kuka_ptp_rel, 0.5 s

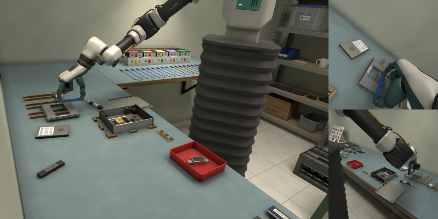R joints -13 51 82 22 -43 50, 369 -608 862, 2 -2 -100, 77 -63 3, 45, tips 15 7 124, 15 89 125, 7 45 63, -10 41 57, -22 41 52. Torso joints 456. Base. Camera 1118 -48 1226, -89 -21 -40, -27 96 9

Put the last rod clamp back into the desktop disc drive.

PTP_REL {A1 -0.55, A2 0.96, A3 1.06, A4 0.39, A5 -0.54, A6 0.84}
GRIP(29.4)
SET_ring({ring_x 0.4, ring_y 2.4, ring_z -1.5})
